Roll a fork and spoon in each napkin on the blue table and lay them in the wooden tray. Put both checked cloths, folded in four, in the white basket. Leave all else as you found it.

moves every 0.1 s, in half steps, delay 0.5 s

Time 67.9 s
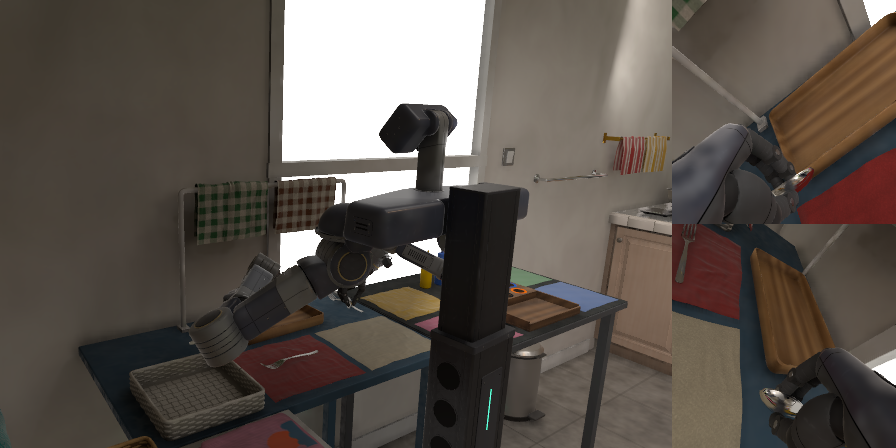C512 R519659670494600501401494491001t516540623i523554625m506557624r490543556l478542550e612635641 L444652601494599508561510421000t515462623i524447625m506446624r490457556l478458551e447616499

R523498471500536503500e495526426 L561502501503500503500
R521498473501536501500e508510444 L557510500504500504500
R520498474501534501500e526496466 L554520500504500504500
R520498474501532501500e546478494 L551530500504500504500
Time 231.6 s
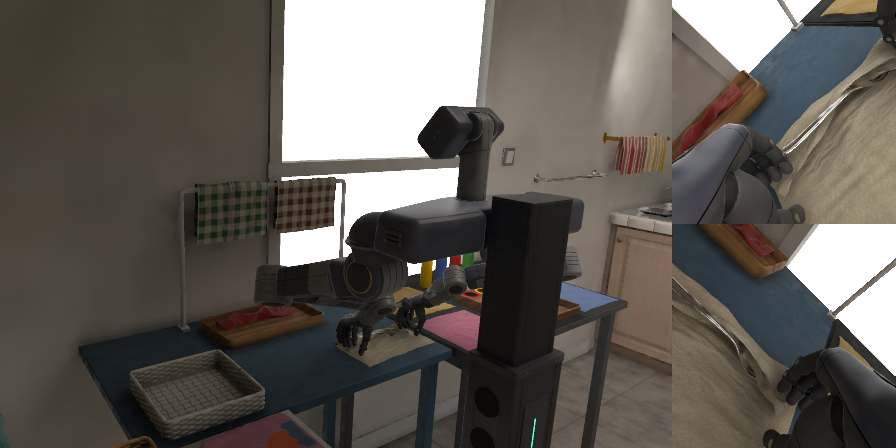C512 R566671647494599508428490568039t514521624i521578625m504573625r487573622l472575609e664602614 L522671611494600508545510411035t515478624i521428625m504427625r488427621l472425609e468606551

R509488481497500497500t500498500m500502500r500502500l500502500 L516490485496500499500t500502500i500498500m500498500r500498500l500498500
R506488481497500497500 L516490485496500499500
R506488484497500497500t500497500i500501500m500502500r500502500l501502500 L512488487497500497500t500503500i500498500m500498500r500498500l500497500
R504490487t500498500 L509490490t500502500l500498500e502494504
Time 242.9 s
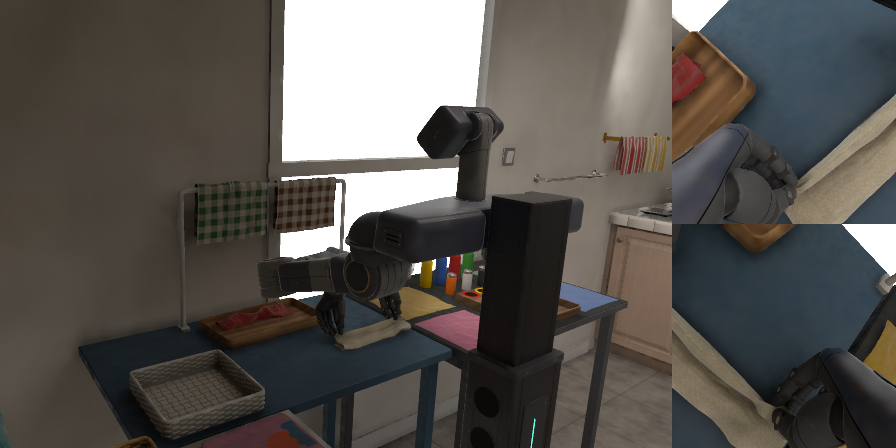C512 R554668662524591467432540561000t515544622i522557625m505556624r487552622l473555609e631584640 L509667630524591467540460418000t515456623i521445625m504447625r488451621l472449609e469602555

R496508504512500511500t501508497i498492497m500498499r500502500l500501500e508504497 L496508504513500509500t502490496i499508497m500502499r500498500l500497500
R496504504516500512500t500497501i499499499m499502501r500507500l499506500 L497504503515500511500t500501500i500501499m500498500r500493500l498493500
R495500503518500513500t500486503i499507500m499507501r501508499l500507500 L496502502518500513500t500514502i500492500m500490501r500489500l499488500e494498495
R495502503519500515500t500488503i500504500m500505501r500508500l500508500 L495502503519500515500t500510502i500496500m500495501r500492500l501494500
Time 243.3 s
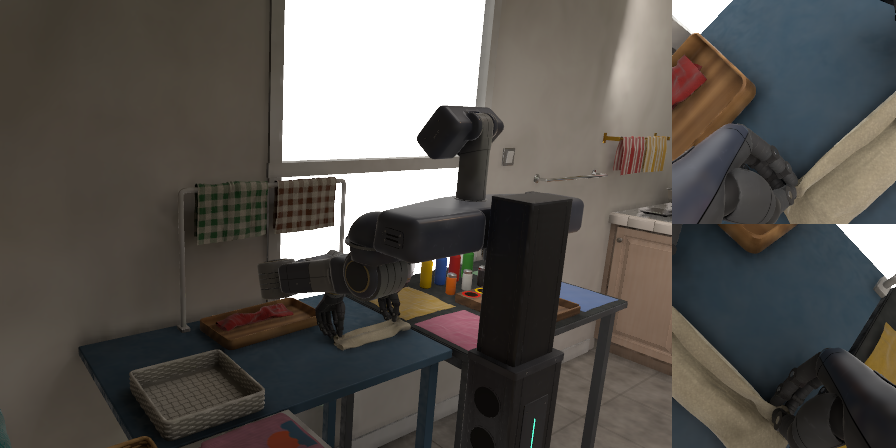C512 R553670663522593471431536563000t515544622i522557625m505556624r487552622l473555609e631586640 L509670631522593471541464416000t515456623i521445625m504447625r488451621l472449609e469603555

R495500503519500515500t500482502i500512501m500511501r500512500l500510500 L493500505518500513500t500517501i500488500m500488500r500491500l501490500
R493498505516500512500t500490500i500508500l501508500 L496500504516500512500i500490500m500491500r500490500l500492500
R491500508513500509500m500506500l500507500 L493500507513500509500i500492500r500491500l500492500
R491500510512500508500t500499500i500501500m500500499r500501500l500503500 L491500510510500507500t500502500i500498500m500498500r500496500l500495500
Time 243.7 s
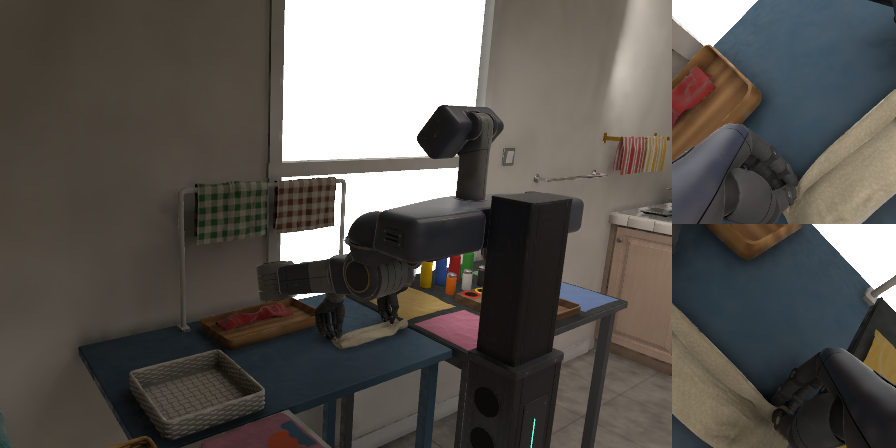C512 R551672665515597480429525566000t515544622i521557625m504557624r487554622l473556609e633586639 L507672633515597480543475413000t515456623i521445625m504446625r488449621l472447609e469604554

R488500513509500508500t500499500i500501500m500501500r500501500l500503500 L485500514509500508500t500502500i500499500m500499500r500497500l501496500e503496505
R487500515507500507500i500501500m500501500r500501500 L485500516509500508500i500499500m500499500l500497500e505496507
R487498518507500504500 L485498516509500505500e503498505
R487498515507500504500t500499500i500501500m500501500r500501500 L488500513506500503500i500499500m500499500r500499500l500499500
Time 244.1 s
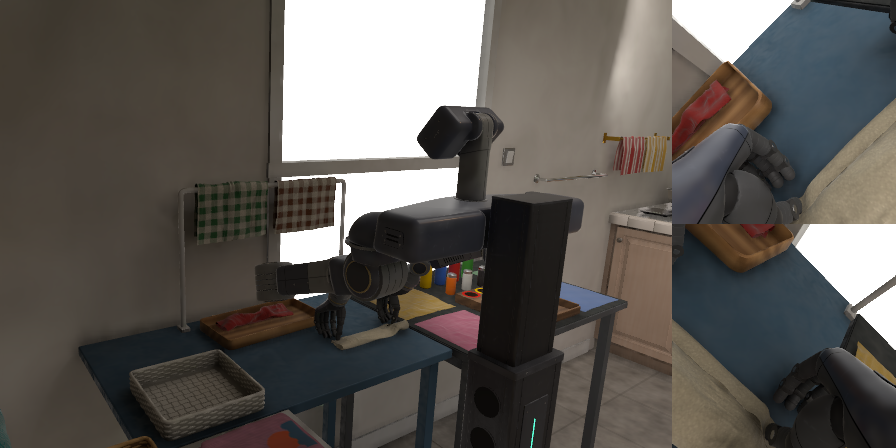C512 R550673667505600493427508568026t515526625i521567626m504567626r487567622l472567610e638589637 L506673635505600493545492411022t515472624i521435625m504434625r488437621l472435610e468604552

R489498509504500504500 L489498509504500504500l500499500
R495496506503500503500t500498500i500502500m500502500r500502500l500502500e492500503 L495496506t500502500i500498500m500498500r500498500l500497500
R499484501t500498500e496484504 L497486500
R501470496499500499500t500496500i500503500m500503500r500503500l500504500 L501472496499498499500t500504500i500497500m500496500r500496500l500497500
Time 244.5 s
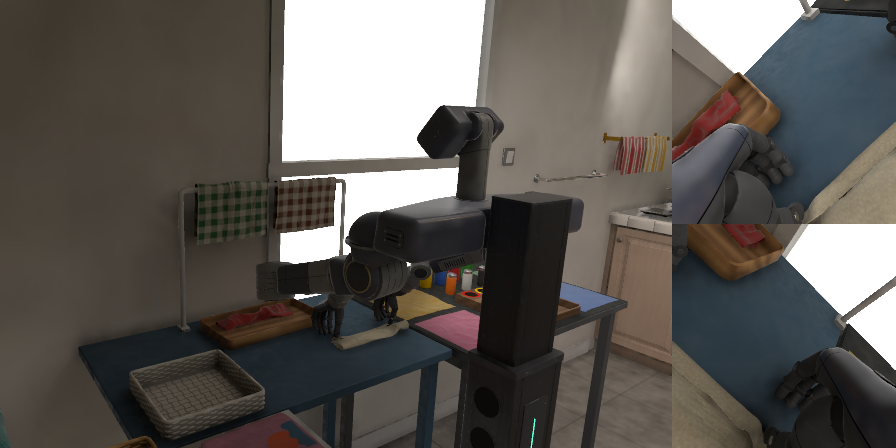C512 R547673671499600500427499568029t515525624i521569625m504569625r487569622l473571610e639593636 L503673639499600500545501411029t515475624i521431625m504431625r487431621l473429610e468604553

R502456491496500496500t500497500 L504456493496498496500
R505446491496500496500t500496500i500504500m500503500r500504500l500504500 L504446493496500496500t500504500i500496500m500496500r500496500l500497500
R504452493496500496500 L501450493497502497500r500498500
R503464494i500502500m500502500r500502500 L504464493497500497500i500498500
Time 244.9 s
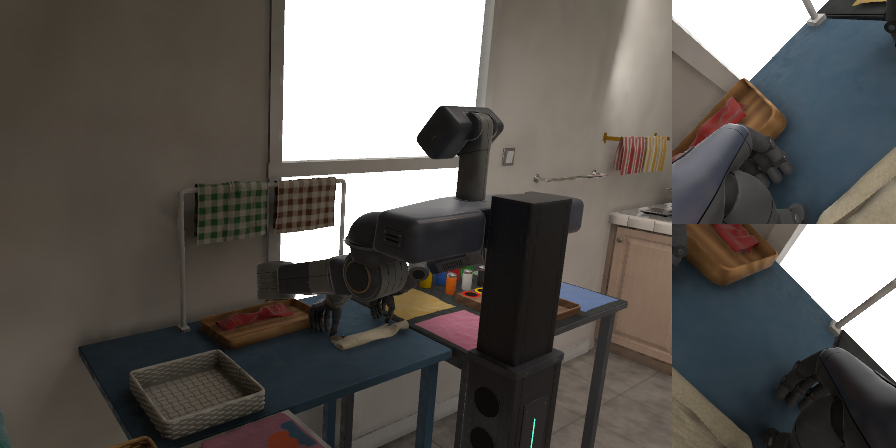C512 R545673674497600504427495568031t515524624i521570625m504570625r487571622l473572609e637594637 L501673642497600504545505411031t515476624i521430625m504430625r487430621l472427610e469604554

R500480494499500499500 L501480496e499484504
R500492497
hold
hold
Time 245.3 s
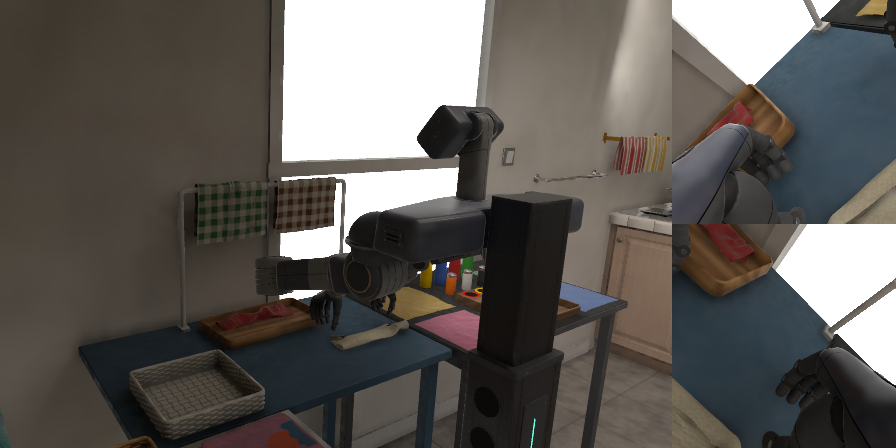C512 R546664673499600501427498568038t515520624i521573625m504573625r487574622l473576610e638587637 L501664641499600501546502411038t515480624i521427625m504426625r487426621l472424610e467600553

hold
R500498494t500499500i500501500m500501500r500501500l500501500 L497496492
R498498490t500498500i500502500m500502500r500502500l500502500 L492494488
R495498485 L483488483504500501500
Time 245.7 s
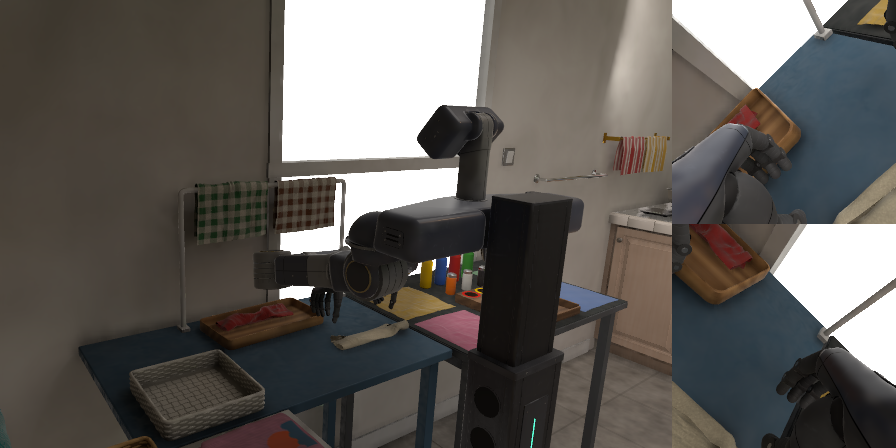C512 R546660673500600500427500568042t515518624i521575625m504575626r487576622l473578610e638583637 L502659641500600500546500411042t515481624i521425625m504424625r487424621l472423610e466597554

R493498481 L476484476506500503500
R490498475e492502503 L470480468506500503500
R487500470500502500500t500499500i500501500m500501500r500501500l500501500e490500505 L465476461507500504500
R487502461500504500500 L459472456509500505500
R485502454500506500500 L455468452509500505500e464484438
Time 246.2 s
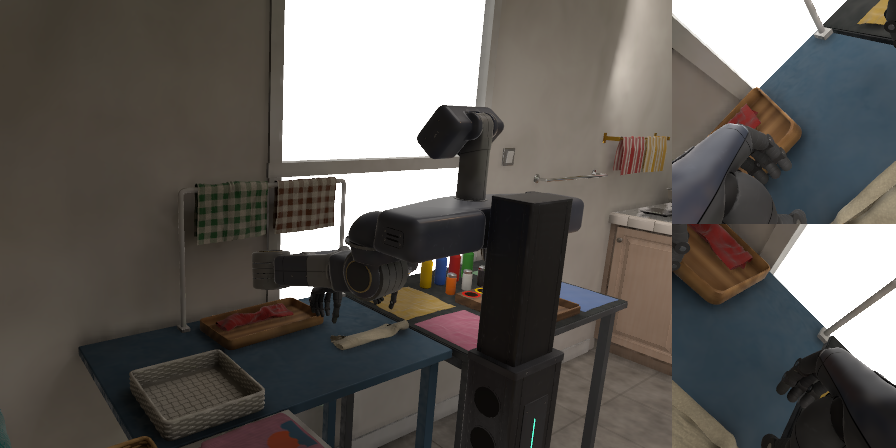C512 R546659672500600500427500568043t515518624i521576625m504576626r487577622l473579610e638583637 L501659640500600500545500411042t515482624i521425625m504424625r487424621l472423610e466597553

R483500447501508501500 L450464448512500505500e467478432
R481502443501510501500t501499500 L447464445512500505500
R481504440501510501500 L443462441512500505500
R483504441500508500500i500501500m500501500r500501500l500501500 L440460438510500507500e475482405
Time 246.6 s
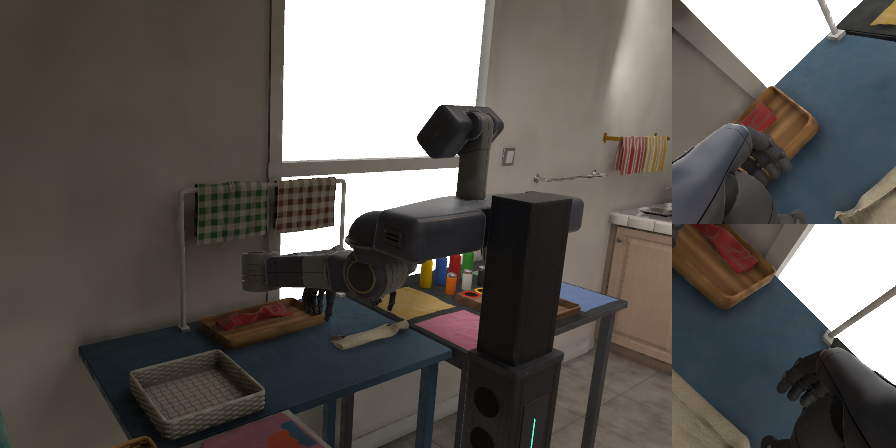C512 R544660667500600500427500569046t515517624i521577625m504577626r487578622l473580610e637583638 L495655634498600505545506411042t515482624i521425625m504424625r487424621l472423610e460596545

R483504444500508500500t500499500 L440458438512500508500e482478403
R484506448501510499500 L438458437513500506500e492482398
R486508453500508500500 L438458437513500506500e498484391
R488506460500506500500r500501500 L438458437513500506500e507478391
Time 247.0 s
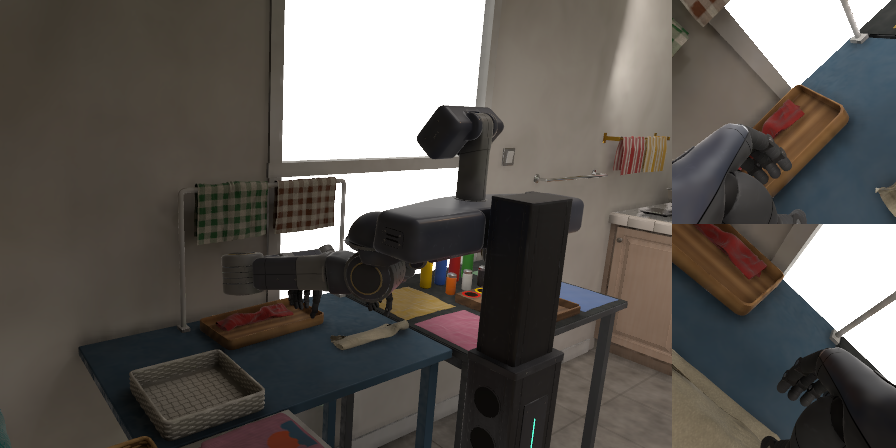C512 R540660657499600500432499573047t515516624i521578625m504578626r487578622l473580610e635588638 L484648623493599513545515412042t515482624i521425625m504424625r487424621l472423610e452592529

R493506472 L441458437513500506500
R496508480500502500500 L443460438513500506500
R501512490 L444462442510500507500
R501514496 L446464444510500507500e532470416
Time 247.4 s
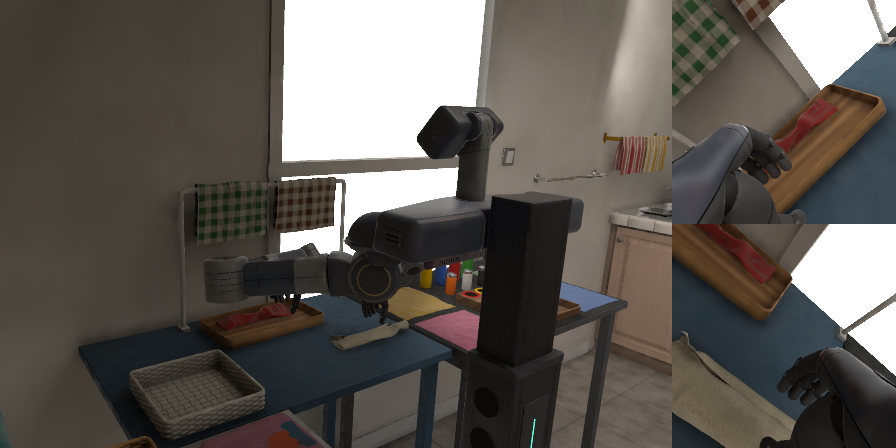C512 R536661645499600501437499578049t515515624i521579625m504579626r487579622l473581610e630594640 L470639610489597522544525414042t515482624i521425625m504424625r487424621l472423610e448589507

R501518499 L450466448512500505500e537468423
R501520499 L455468452510500504500
R503522500e496506499 L458470457509500505500
R503524500 L461474462509500505500
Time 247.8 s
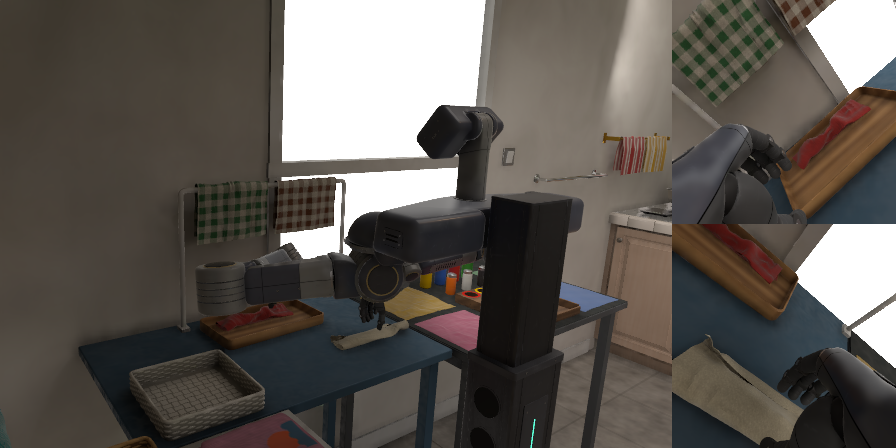C512 R534663638499600501440499580049t515515624i521579625m504579626r487580622l473581610e625597640 L456630597484593532542536417042t515482624i521425625m504424625r487424621l472423610e452585483

R501522499 L470480468507500504500
R501520499 L477482474506500503500
R503514500 L485486481
R503508500 L491492489
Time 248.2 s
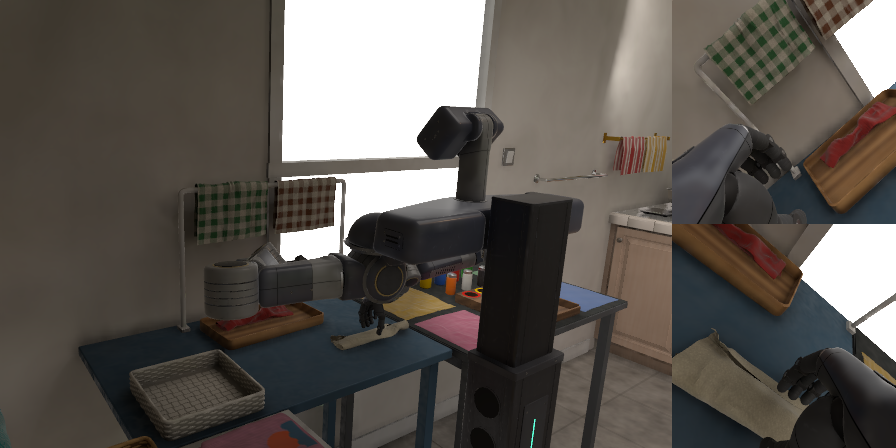C512 R534668638499600501440499580049t515515624i521579625m504579626r487580622l473581610e625600640 L444621584480590540540544420042t515482624i521425625m504424625r487424621l472423610e461576463

R503504500 L497496495
L501498499501500501500
Rm500501500
hold
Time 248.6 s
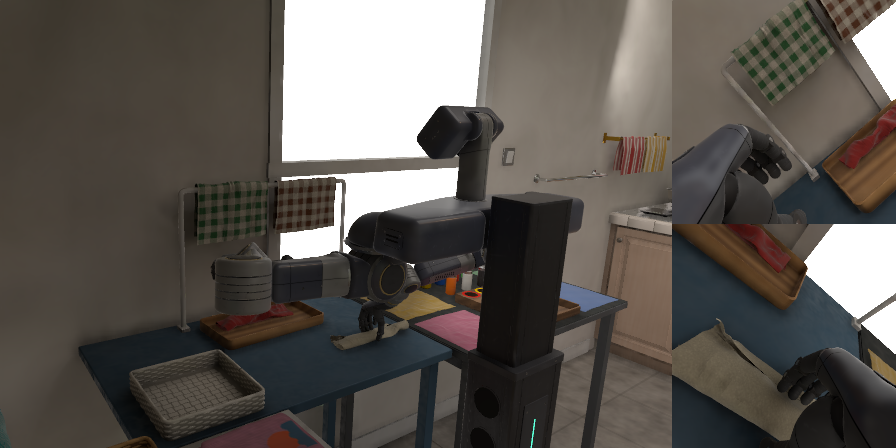C512 R534673638499600501440499580049t515515624i521579625m504579626r487580622l473581610e624603639 L437617578478587544539549422042t515482624i521425625m504424625r487424621l472423610e466571458

hold
Ri500501500
R501500499m500501500
L504500501
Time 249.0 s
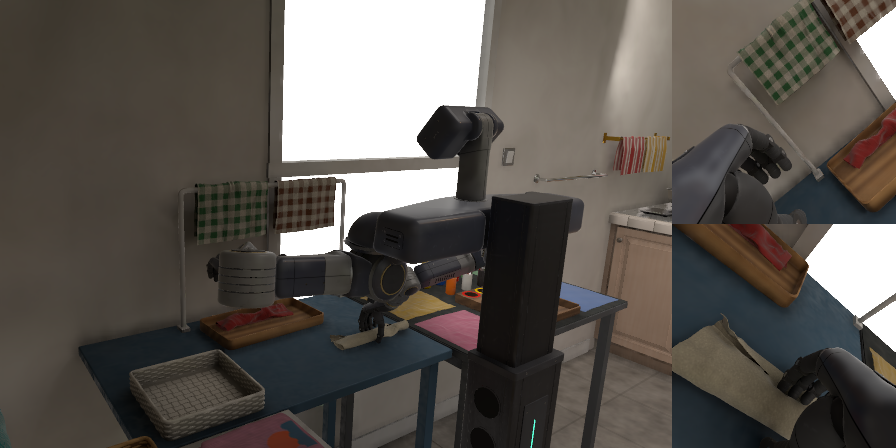C512 R534673638499600501440498580049t515515624i521579625m504579625r487580622l473581610e625603639 L436616577478587544539550423042t515482624i521425625m504424625r487424621l472423610e467571457

hold
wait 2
R501500499501500501500t500502500i500499500r500494500l500495500
Rt500508499i500496499m500499500
R503502500t500505500i500495500m500496500l500497500
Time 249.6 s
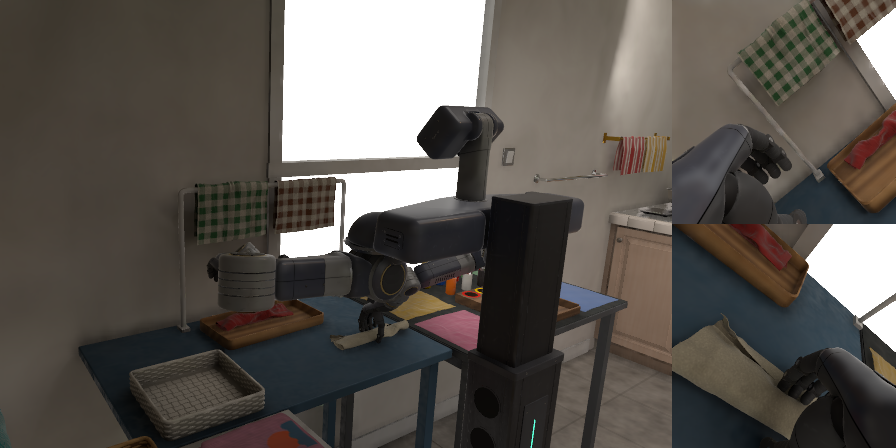C512 R534673638499600501440499580049t515515624i521579625m504579625r487580622l473581610e625603639 L436617578477587545539550423042t515482624i521425625m504424625r487424621l472423610e467572457

R503502500501500501500t500504500i500495500r500495500l500497500
Rt500503501i500496501m500496501l500497500
R503502500501500501500t500503500i500496500m500492500r500495500 L503498500
Rt500504500i500495500m500496500r500495500l500496500
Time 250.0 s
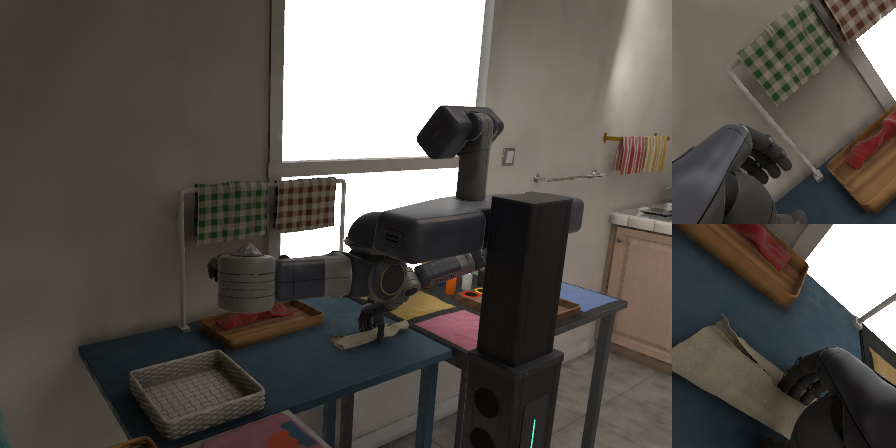C512 R534673638499600502440498580049t515515624i521579625m504579625r487577622l473579610e625603639 L436617578477587545539550423042t515482624i521425625m504424625r487424621l472423610e467572457

R501504501501500501500t500505500i500494500m500495500r500495500
Ri500495500m500495500r500495500l500496500
R501506501504502501500t500509500i500495500m500491500r500495500l500495500
Rt500512500i500494500m500495500r500495500l500495500
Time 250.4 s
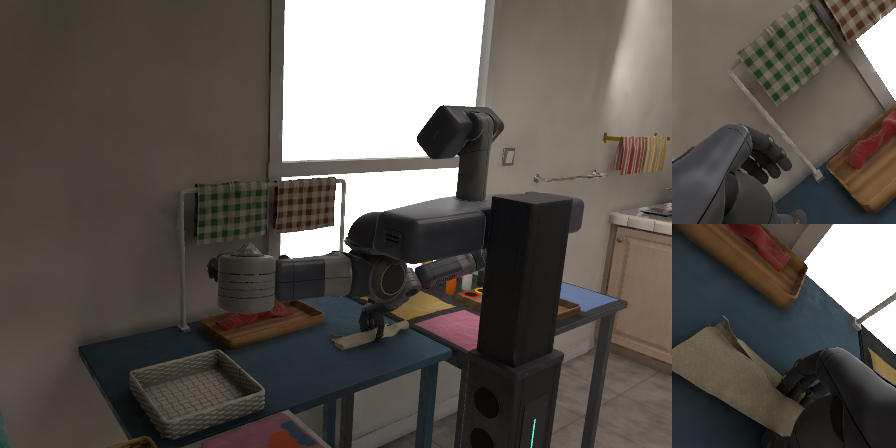C512 R534673638498600502440497580039t515520624i521573626m504575625r487572622l472575610e625604638 L436617578477587545539550423042t515482624i521425625m504424625r487424621l472423610e467572457

R501506501t500515499i500495500m500495500r500495500l500495500
R502506504501500501500t501509499i500494500m500495500r500494500l500494500
R502508504503500503500t501506499i500494500l500494500
Ri500494500m500495500r501493499l500494500
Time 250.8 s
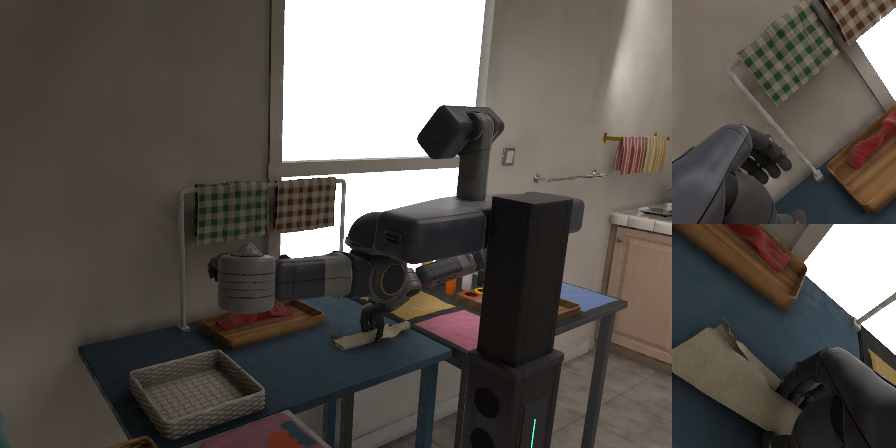C512 R534673638497600503440496580031t515521625i521567625m504566625r487565622l472570610e625604638 L437616578477587545539550423042t515482624i521425625m504424625r487424621l472423610e467572457

R503506500i500493500m500495500r500494499l500494500
Ri500493500m500495500r500494500l500494499
R503506500501500501500i500492499m500494500r500495500l501493499
Ri500490498m500494500r500494500l501494500
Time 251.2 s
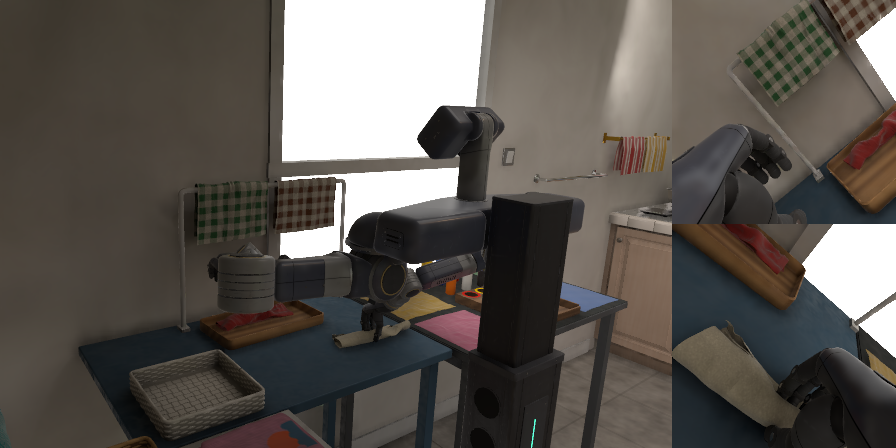C512 R534673638497600504440495580019t515527625i521561626m504561625r487561622l472564610e625604638 L437617578477587545539550423042t515482624i521425625m504424625r487424621l472423610e467572458

Ri499495498m500494499r500494499l500495500
Rm500494499r500495500l500496500
Rt500509498i499494498m500498499
Rt501517496i499490497m501497498
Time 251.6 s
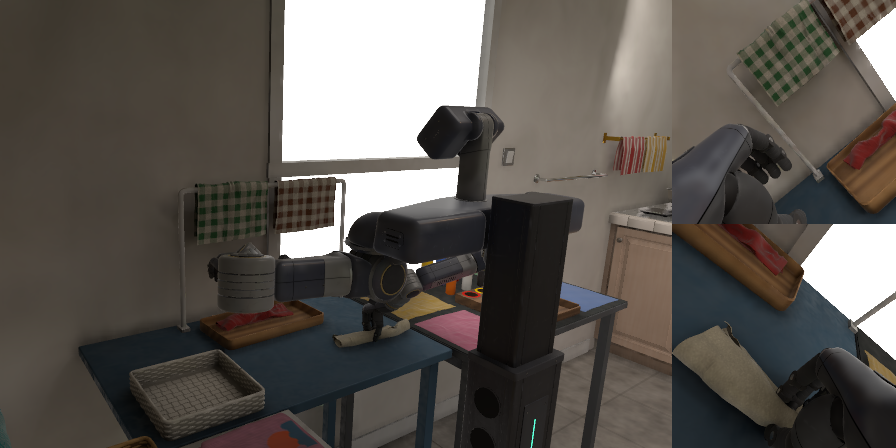C512 R534673638496600505440494580014t515528625i522556627m504556626r487554622l472556609e625605638 L436617578477587545539550423042t515482624i521425625m504424625r487424621l472423610e467572458

Rt502524493i499486495m501496497
Rt502525492i498485494m501495497
Rr501496498
Ri499488495m500496498
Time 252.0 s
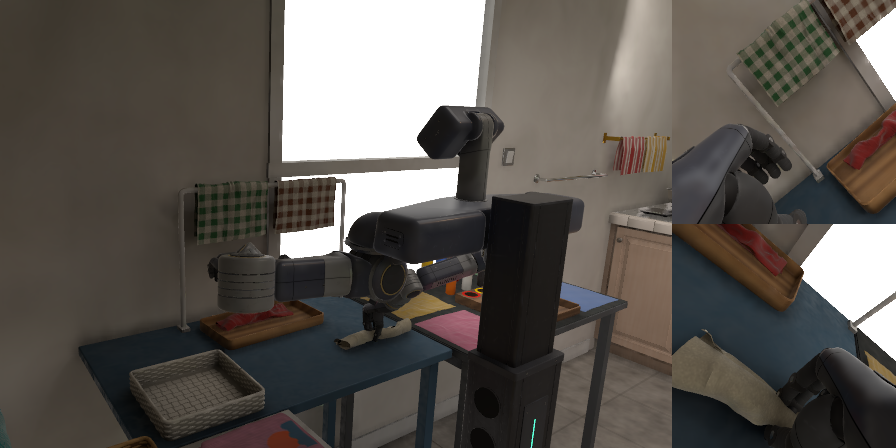C512 R534673638496600505440493580008t515528625i521553626m504550626r487549622l472549609e626605638 L437616578477587545539550423042t515482624i521425625m504424625r487424621l472423610e467572457

hold
R501502501
R501498501t502522493
R500492500
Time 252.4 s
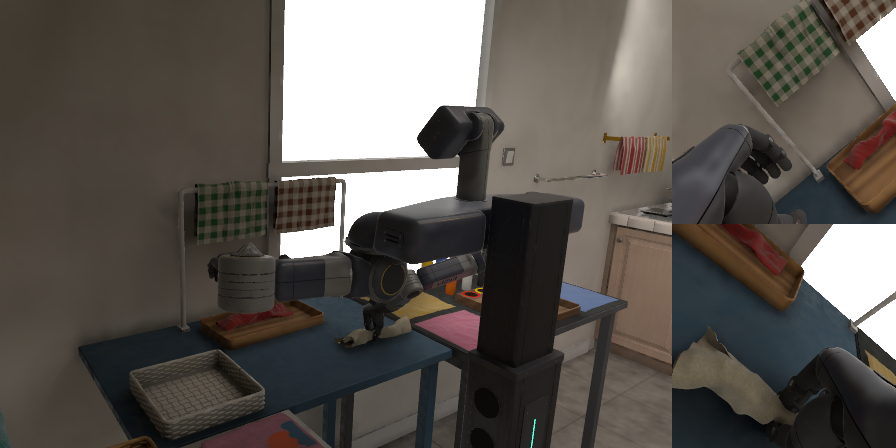C512 R534673638496600505440494580003t515531624i520550625m505548624r487549623l472549609e626605638 L437616578477587545539550423042t515482624i521425625m504424625r487424621l472423610e467572457

R501486499
R503480497
R503478500e497482506
R503476500t501521493i498488495
